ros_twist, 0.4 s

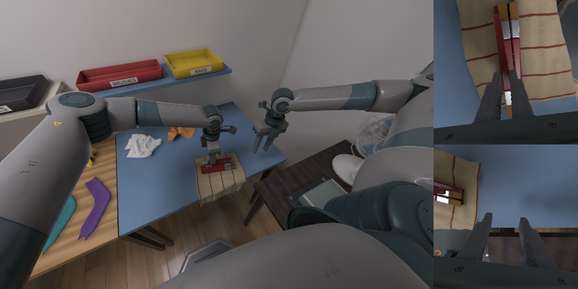R 447 -390 112, 1 7 -100, -13 -99 -8, 46. L 506 -168 68, 0 1 -100, -98 18 1, 13. Base. Head -23 49. Camera 127 -34 651, 60 -25 -76, -38 -92 0

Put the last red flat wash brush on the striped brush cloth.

right_twist: {linear: {x: 0.000, y: 0.000, z: 0.000}, angular: {x: 0.00, y: 0.00, z: 0.00}}
right_gripper: {position: 0.046}
left_twist: {linear: {x: -0.001, y: -0.031, z: -0.032}, angular: {x: 0.00, y: 0.00, z: -0.01}}
left_gripper: {position: 0.009}
cmd_vel: {linear: {x: 0.000, y: 0.000}, angular: {z: 0.000}}
head: {pan: 0.00, tilt: 0.00}
